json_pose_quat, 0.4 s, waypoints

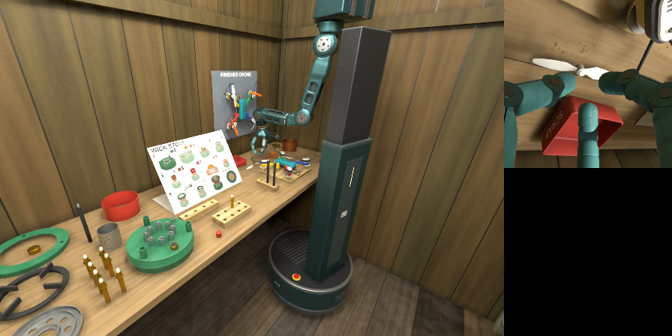R 364 165 873, -10 30 -95, -21 93 32, 24, tips 0 -21 153, 17 10 152, -18 10 152. Base. Camera -723 941 1352, 76 -51 -40, -55 -83 1
{"arm": {"position": [0.364, 0.165, 0.873], "rotation": [0.031, 0.110, -0.981, -0.159], "gripper": 0.024, "thumb": [0.000, -0.021, 0.153], "index": [0.017, 0.010, 0.152], "middle": [-0.018, 0.010, 0.152]}, "base": [0.000, 0.000, 0.000]}

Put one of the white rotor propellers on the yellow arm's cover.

{"arm": {"position": [0.382, 0.165, 0.857], "rotation": [0.085, -0.116, -0.972, -0.185]}}
